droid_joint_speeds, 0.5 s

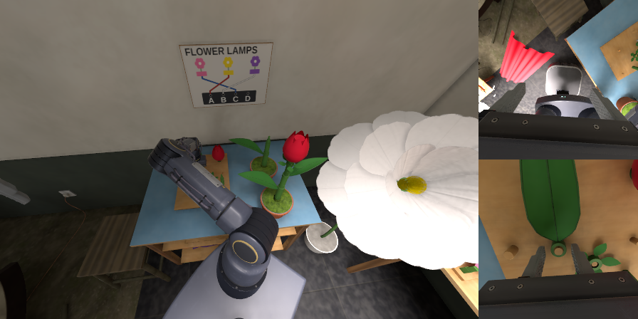R joints -4 73 -61 69 49 56 -1, 545 -402 37, -2 3 -100, -75 -66 0, 44. L joints -34 22 -3 59 -17 109 27, 432 109 537, 0 0 -100, 0 -100 0, 110. Torso joints 532. Base. Head -55 48. Camera 19 -65 804, 38 -55 -75, -82 -57 0

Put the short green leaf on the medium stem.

[0.02, 0.02, 0.02, 0.01, 0.02, -0.05, -0.01, 0.84, 0.00, 0.00, 0.00, 0.00, 0.00, 0.00, 0.00, 0.00, 0.000, 0.000, 0.000, 0.000, 0.00, 0.00]
